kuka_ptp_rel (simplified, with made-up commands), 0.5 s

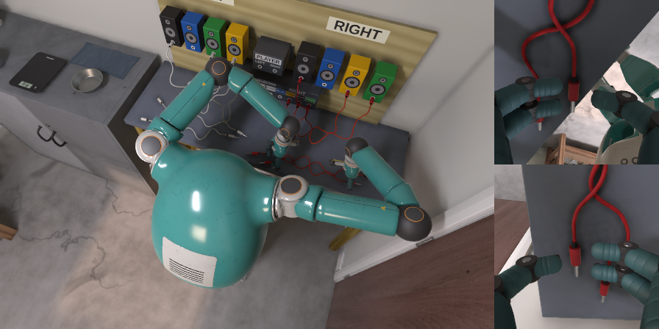R joints 103 120 -89 138 88 -78 34, 321 -426 888, 3 -19 -98, 99 16 0, 27, tips 0 -22 130, 12 21 130, -12 21 130. L joints 137 15 -94 98 117 -75 131, 293 -114 889, -9 16 -98, -88 -47 0, 26, tips 0 22 130, 12 -21 131, -12 -21 130. Torso joints 407. Base. Camera -293 -224 1978, 43 16 -89, 36 -93 1

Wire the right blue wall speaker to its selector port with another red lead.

R: PTP_REL {A1 -2.98, A2 -0.99, A3 -2.51, A4 -0.57, A5 -3.92, A6 4.16, A7 0.84}
R: GRIP(26.4)
L: PTP_REL {A1 -0.91, A2 -1.07, A3 -3.07, A4 0.89, A5 -1.64, A6 2.91, A7 0.28}
L: GRIP(26.7)
SET_torso({t1 -1.2})
